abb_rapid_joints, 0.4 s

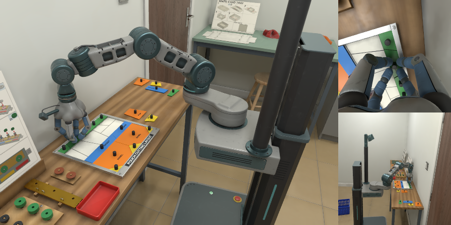R joints 22 -62 52 59 0 69 106, 605 262 31, 0 0 -100, 40 -92 0, 20, tips 0 -19 157, 20 0 157, 0 20 157, -19 0 157. Torso joints 537. Base. Camera 66 929 634, 22 -82 -53, -96 -27 3
MoveAbsJ [22.3,-62.2,52.0,59.0,0.3,69.1,106.3], vmax, fine, tool0;
g_MoveTo 20.2;
Set_thumb [0.0,-19.3,157.1];
Set_index [19.5,0.0,157.3];
Set_middle [0.0,19.9,157.4];
Set_ring [-19.2,0.0,157.2];
Set_torso [536.6];
Set_base [0.0,0.0,0.0];

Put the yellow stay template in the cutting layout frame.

MoveAbsJ [25.4,-64.5,48.9,59.0,0.4,72.0,102.5], vmax, fine, tool0;
g_MoveTo 21.3;
Set_thumb [0.0,-20.5,157.4];
Set_index [19.8,0.0,157.7];
Set_middle [0.0,20.4,157.4];
Set_ring [-19.8,0.0,157.2];
